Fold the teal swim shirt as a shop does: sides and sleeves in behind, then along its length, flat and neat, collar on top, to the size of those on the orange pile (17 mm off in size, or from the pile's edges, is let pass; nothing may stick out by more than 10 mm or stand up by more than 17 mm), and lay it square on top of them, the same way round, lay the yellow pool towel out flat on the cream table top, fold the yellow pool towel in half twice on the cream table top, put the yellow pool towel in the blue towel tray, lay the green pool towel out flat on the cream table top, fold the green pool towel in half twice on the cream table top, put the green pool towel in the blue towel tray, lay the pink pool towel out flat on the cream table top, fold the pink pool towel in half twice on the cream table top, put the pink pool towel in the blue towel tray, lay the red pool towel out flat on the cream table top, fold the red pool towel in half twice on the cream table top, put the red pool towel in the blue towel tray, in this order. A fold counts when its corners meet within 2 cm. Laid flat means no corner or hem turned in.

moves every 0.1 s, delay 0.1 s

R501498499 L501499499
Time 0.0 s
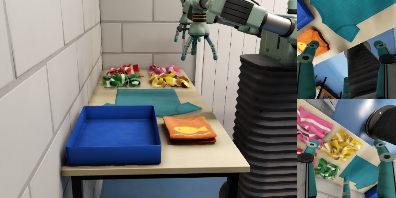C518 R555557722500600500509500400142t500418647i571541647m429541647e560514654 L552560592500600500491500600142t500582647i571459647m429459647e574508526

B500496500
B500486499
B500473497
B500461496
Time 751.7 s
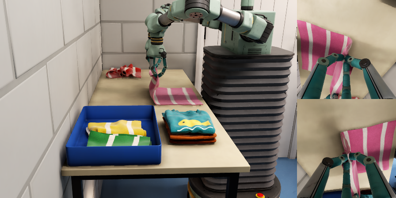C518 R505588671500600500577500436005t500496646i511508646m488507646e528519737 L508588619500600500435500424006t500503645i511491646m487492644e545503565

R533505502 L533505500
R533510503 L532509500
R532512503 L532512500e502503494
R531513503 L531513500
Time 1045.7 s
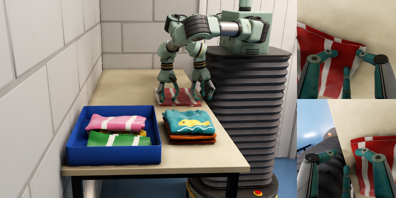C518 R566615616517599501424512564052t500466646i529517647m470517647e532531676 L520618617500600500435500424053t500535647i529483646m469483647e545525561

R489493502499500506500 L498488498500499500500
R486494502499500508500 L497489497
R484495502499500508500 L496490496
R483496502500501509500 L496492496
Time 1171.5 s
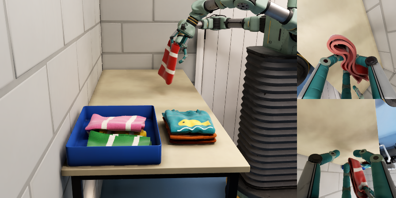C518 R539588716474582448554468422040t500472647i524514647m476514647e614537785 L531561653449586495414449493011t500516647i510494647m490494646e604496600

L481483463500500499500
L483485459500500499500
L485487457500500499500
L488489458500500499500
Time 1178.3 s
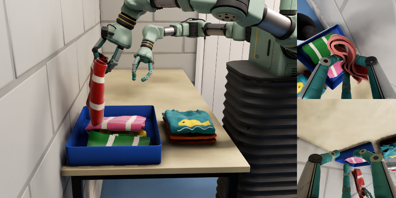C518 R483588605473582449554469422040t500472647i524514647m476514647e560537675 L459552492454589496412454493011t500516647i510493647m490494646e552499466

B505508500
R502499502
hold
hold
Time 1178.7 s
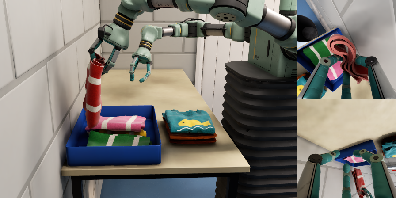C518 R482588602473582449554469422040t500472647i524514647m476514647e558537671 L458552489454589496412454493011t500516647i510493647m490494646e550499461

hold
hold
hold
hold
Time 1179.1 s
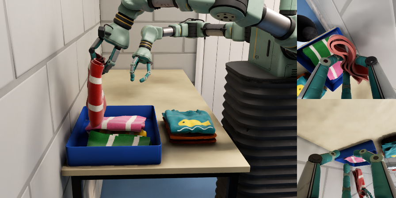C518 R482588603473582449554469422040t500472647i524514647m476514647e558537671 L458552490454589496412454493011t500516647i510493647m490494646e550499462

hold
hold
hold
hold
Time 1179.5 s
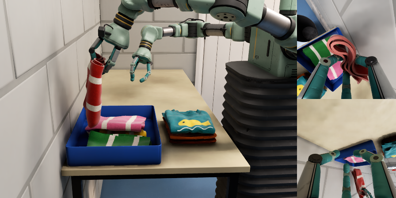C518 R482588603473582449554469422040t500472647i524514647m476514647e558537671 L458552490454589496412454494011t500516647i510493647m490494646e550499462

hold
hold
hold
hold
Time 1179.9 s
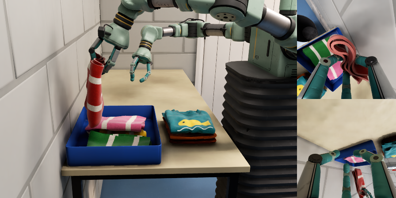C518 R482588603473582449554469422040t500472647i524514647m476514647e558537671 L458552490454589496412454493011t500516647i510493647m490494646e550499462

hold
L502499499
hold
hold
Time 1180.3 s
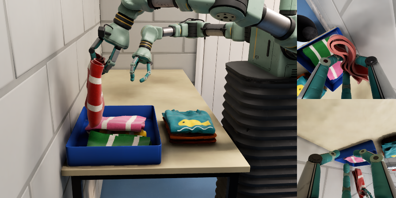C518 R482588603473582449554469422040t500472647i524514647m476514647e558537671 L458552490454589496412454494011t500516647i510493647m490494646e550499462

hold
hold
hold
hold
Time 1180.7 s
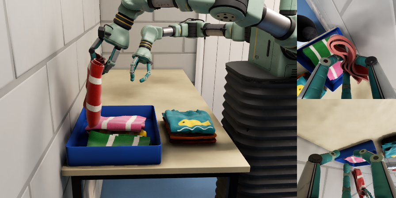C518 R482588603473582449554469422040t500472647i524514647m476514647e558537671 L458552490454589496412454493011t500516647i510493647m490494646e550499462

hold
hold
hold
hold
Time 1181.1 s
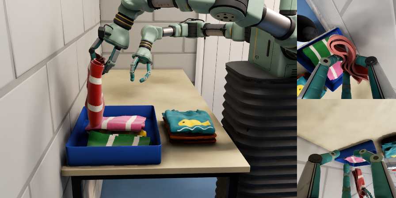C518 R482588603473582449554469422040t500472647i524514647m476514647e558537671 L458552490454589496412454493011t500516647i510493647m490494646e550499462

hold
hold
hold
hold
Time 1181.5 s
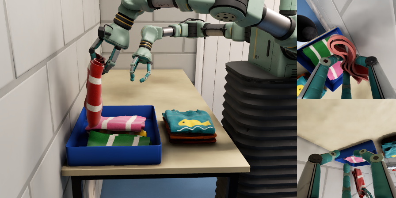C518 R482588603473582449554469422040t500472647i524514647m476514647e558537671 L458552490454589496412454493011t500516647i510493647m490494646e550499462

hold
hold
hold
hold
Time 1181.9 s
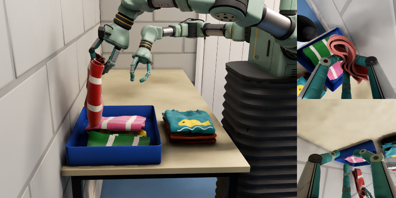C518 R482588603473582449554469422040t500472647i524514647m476514647e558537671 L458552490454589496412454493011t500516647i510493647m490494646e550499462

hold
hold
hold
hold
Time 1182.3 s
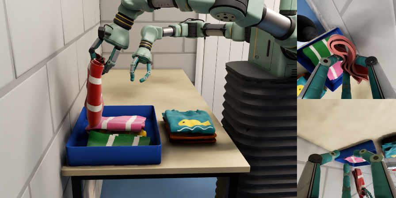C518 R482588603473582449554469422040t500472647i524514647m476514647e558537671 L458552490454589496412454493011t500516647i510493647m490494646e550499462

hold
hold
hold
hold
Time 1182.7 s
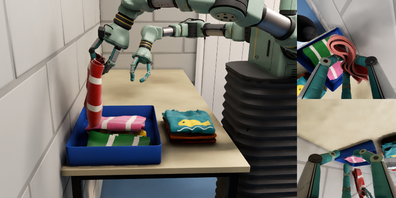C518 R482588603473582449554469422040t500472647i524514647m476514647e558537671 L458552490454589496412454493011t500516647i510493647m490494646e550499462

hold
hold
hold
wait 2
L500501498
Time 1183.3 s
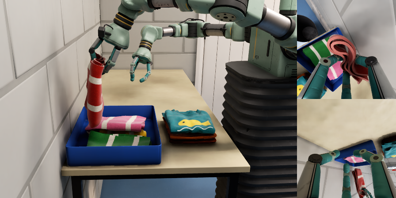C518 R482588603473582449554469422040t500472647i524514647m476514647e558537671 L458552490454589496412454493011t500516647i510493647m490494646e550499462

L498503496500501500500
L495506494
L494508493
L493510493500501500500
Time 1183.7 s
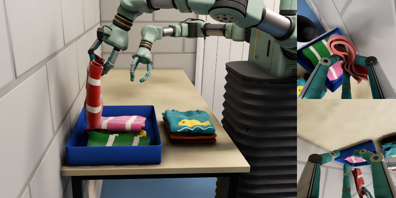C518 R482588603473582449554469422040t500472647i524514647m476514647e558537671 L457553489454589496412454494011t500516647i510493647m490494646e550500462

L493512493500501500500
L493513493
L493515493501501499500
L494517494
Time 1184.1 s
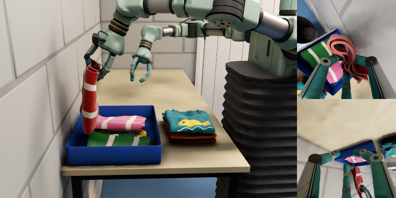C518 R482588603473582449554469422040t500472647i524514647m476514647e558537671 L454557487454589497411454495011t500516647i510493647m490494646e548504463

L494519494
L495522495500501499500
L496523495
L498524497500500499500
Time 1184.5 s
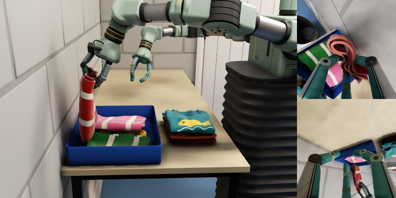C518 R482588603473582449554469422040t500472647i524514647m476514647e558537671 L452563485455589498411455495011t500516647i510493647m490494646e546508464

L501523498
L508523499
L515522500500500502500
L522520500
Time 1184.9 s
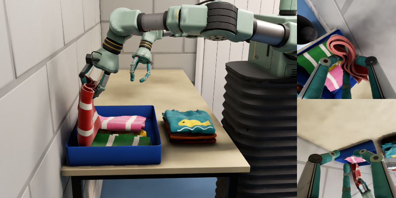C518 R482588603473582449554469422040t500472647i524514647m476514647e558537671 L451571485456590498410456495011t500516647i510493647m490494646e545513464

L525518501500500503500
L527516501500500503500
L528515502500500503500
L528515502500500503500
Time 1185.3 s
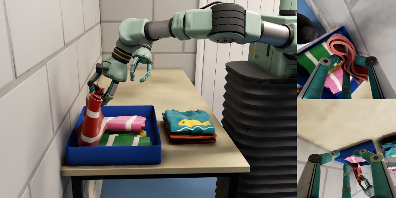C518 R482588603473582449554469422040t500472647i524514647m476514647e558537671 L458578485453588498412453495011t500516647i510493647m490494646e548513455

L528515502500500503500
L527516502500500503500
L527517502500500504500
L526518502
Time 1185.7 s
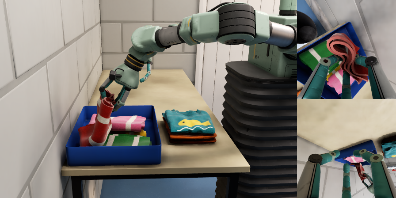C518 R482588603473582449554469422040t500472647i524514647m476514647e558537671 L466583486450587497413450495011t500516647i510493647m490494646e552513448

L525518502500500504500
L523518502
L523518501500501504500
L522517502500501504500
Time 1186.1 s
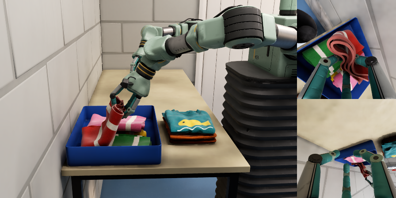C518 R482588603473582449554469422040t500472647i524514647m476514647e558537671 L473589486447585497416447495011t500516647i510493647m490494646e555515443

L521517501500500504500
L520516502500500504500e502509495
L519516501
L518516501500500503500
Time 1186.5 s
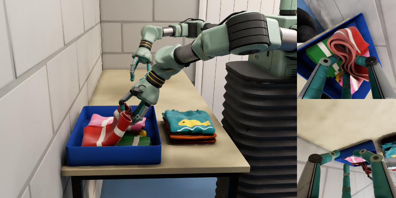C518 R482588603473582449554469422040t500472647i524514647m476514647e558537671 L480595487443582497418443496011t500516647i510494647m490494646e557519440

L517515501499500503500
L515514501
L513513501500500502500
L511513501
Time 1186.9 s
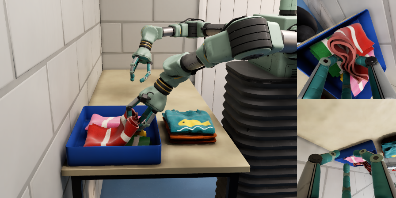C518 R482588603473582449554469422040t500472647i524514647m476514647e558537671 L485600487441580497420441496011t500516647i510494647m490494646e558521438

L510512500
L508511500
L507509500
hold
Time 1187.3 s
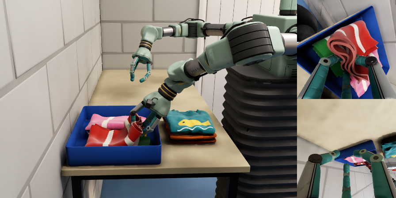C518 R482588603473582449554469422040t500472647i524514647m476514647e558537671 L488604488440580497420440496011t500516647i510494647m490494646e558525437

hold
L502500500
hold
hold
L501499500t500483491
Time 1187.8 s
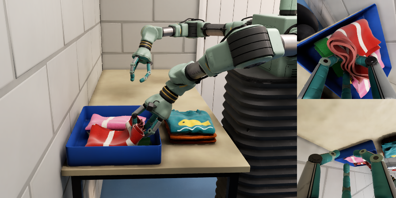C518 R482588603473582449554469422040t500472647i524514647m476514647e558537671 L489606488440580497420440496011t500516647i510494647m490494646e558526437

L501500500t500491494i488507491m512507492
L501500500500500501500t500509499i508496498m493496499
L501501499t500522500i523488500m477487501
Lt500523500i525486500m474486501
L501501499499500501500t500519500i522488500m477487500
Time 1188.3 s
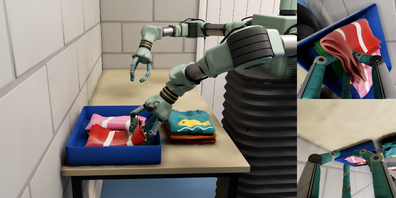C518 R482588603473582449554469422040t500472647i524514647m476514647e558537671 L488606488440580497420439496036t500530647i521488646m479488647e558526437

L502501500t500507500i510494500m490494500
L502501500t500501500i503498500m497498500
L502501500500500501500
Lm501501500
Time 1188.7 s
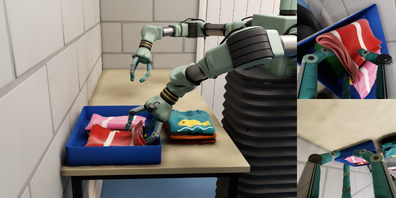C518 R482588603473582449554469422040t500472647i524514647m476514647e558537671 L489607488439579497421439496067t500541647i536479647m464479647e558527437

hold
L502499500
hold
L503498500
hold
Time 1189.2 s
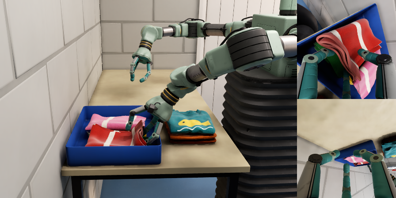C518 R482588603473582449554469422040t500472647i524514647m476514647e558537671 L489607488438579497421438496066t500541647i535479647m465479647e558527437

L503498499
L503497500
L504497500
L506495500500500499500
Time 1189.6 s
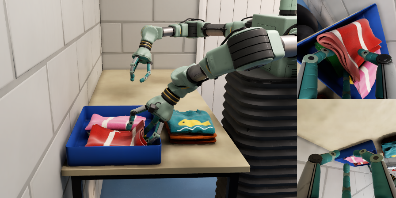C518 R482588603473582449554469422040t500472647i524514647m476514647e558537671 L489607488439579497421438496066t500541647i535479647m465480647e558527437

L508493500500500498500
L511489500500500496500e500488502
L513486501500500495500
L514484501500500494500
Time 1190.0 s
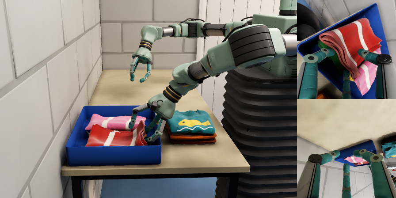C518 R482588603473582449554469422040t500472647i524514647m476514647e558537671 L492605488441580497420440496066t500541647i535479647m465480647e559526436

L514483501501500493500
L515481501501500493500
L515479501501500493500
L515478501500500492500
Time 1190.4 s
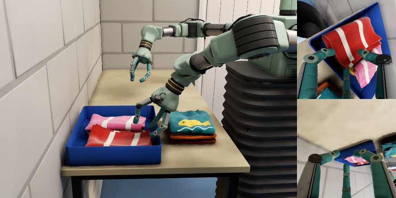C518 R482588603473582449554469422040t500472647i524514647m476514647e558537671 L496600488446584497416446496066t500541647i535479647m465480647e560520436

L514476501500500492500
L513475501500500491500
L512475501501500491500
L510476501501500490500e503479504
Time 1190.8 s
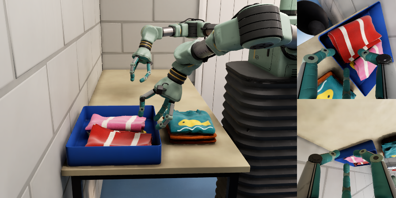C518 R482588603473582449554469422040t500472647i524514647m476514647e558537671 L500593489454589497411454496066t500541647i535479647m465480647e562514435

L508478500501500490500
L506479500500500491500
L505480500500500491500
L505481500500500491500
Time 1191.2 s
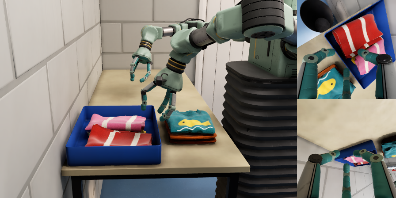C518 R482588603473582449554469422040t500472647i524514647m476514647e558537671 L503586489464593498407463495066t500541647i535479647m465480647e563508436

L505482500501500491500
L504483500501500492500
L503485500501500492500
L502487500500500493500
